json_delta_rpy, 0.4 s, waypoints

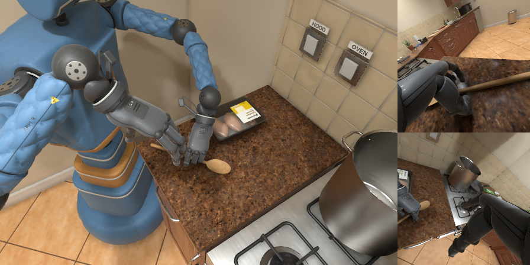R 468 -340 311, 0 0 -100, 100 0 0, 96, tips 17 -13 122, 29 106 123, 6 107 125, -18 107 121. L 495 -162 5, -19 -12 -97, -14 99 -10, 20, tips 17 -21 108, 26 -71 109, 6 -44 74, -13 -41 66. Camera 641 -665 774, -14 62 -77, 97 23 0

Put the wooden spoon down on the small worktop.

{"right": {"position": {"x": -0.1, "y": -0.2, "z": 0.0}, "rotation": {"roll": -0.1, "pitch": 0.0, "yaw": 0.0}}, "left": {"position": {"x": -0.6, "y": 0.8, "z": 38.4}, "thumb": {"thumb_x": 0.0, "thumb_y": 0.1, "thumb_z": -0.1}, "index": {"index_x": 0.1, "index_y": -1.6, "index_z": 0.0}, "middle": {"middle_x": 0.0, "middle_y": 0.1, "middle_z": 0.6}, "ring": {"ring_x": -0.2, "ring_y": -0.1, "ring_z": 0.3}}}
